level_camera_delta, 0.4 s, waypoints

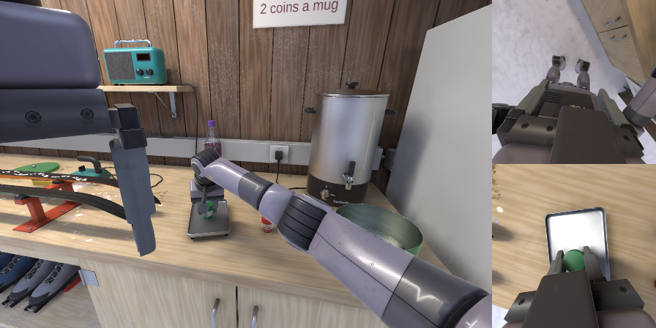R -126 371 596, -11 90 41, 97 2 23, 36. L -117 94 94, 0 100 0, 83 0 56, 94. Camera 418, 0 34 94, 100 0 0

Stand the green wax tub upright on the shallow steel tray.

R500500500499499500534
